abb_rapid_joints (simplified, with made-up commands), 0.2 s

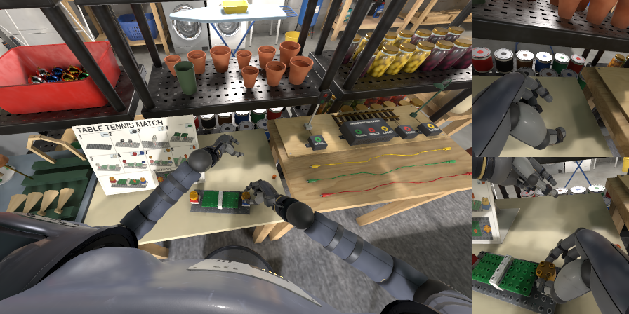R joints 16 37 -65 116 10 -37 82, 369 27 834, -11 67 -74, 99 16 0, 15, tips 17 25 124, 17 65 125, 7 45 63, -10 43 56, -22 41 51. L joints 5 22 -26 112 6 -50 81, 539 97 893, 34 -66 -67, -88 -47 1, 29, tips 15 -16 124, 15 -77 125, 7 -43 74, -10 -41 66, -22 -40 59. Torso joints 755. Camera 119 15 1455, 55 12 -83, 22 -98 0
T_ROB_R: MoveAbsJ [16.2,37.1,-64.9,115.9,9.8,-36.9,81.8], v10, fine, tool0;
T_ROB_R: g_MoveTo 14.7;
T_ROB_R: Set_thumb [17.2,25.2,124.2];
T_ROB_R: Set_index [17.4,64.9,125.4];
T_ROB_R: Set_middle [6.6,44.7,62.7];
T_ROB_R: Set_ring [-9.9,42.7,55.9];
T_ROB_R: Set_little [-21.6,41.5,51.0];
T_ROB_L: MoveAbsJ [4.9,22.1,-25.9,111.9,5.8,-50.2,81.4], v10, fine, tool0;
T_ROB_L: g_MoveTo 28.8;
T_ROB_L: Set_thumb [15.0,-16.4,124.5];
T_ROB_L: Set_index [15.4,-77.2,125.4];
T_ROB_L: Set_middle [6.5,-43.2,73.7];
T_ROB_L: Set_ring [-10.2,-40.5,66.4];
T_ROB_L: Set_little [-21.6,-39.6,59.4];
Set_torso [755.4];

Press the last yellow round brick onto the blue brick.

T_ROB_R: MoveAbsJ [15.7,37.4,-64.8,116.1,9.4,-36.7,82.0], v20, fine, tool0;
T_ROB_R: g_MoveTo 0.0;
T_ROB_R: Set_thumb [21.6,58.2,112.0];
T_ROB_R: Set_index [20.6,32.8,110.4];
T_ROB_R: Set_middle [6.6,44.8,62.6];
T_ROB_R: Set_ring [-10.0,43.0,55.7];
T_ROB_R: Set_little [-21.2,41.5,50.9];
T_ROB_L: g_MoveTo 29.0;
T_ROB_L: Set_thumb [14.9,-16.4,124.5];
T_ROB_L: Set_middle [6.5,-43.2,73.8];
T_ROB_L: Set_ring [-10.3,-40.3,66.0];
T_ROB_L: Set_little [-21.4,-39.6,59.5];
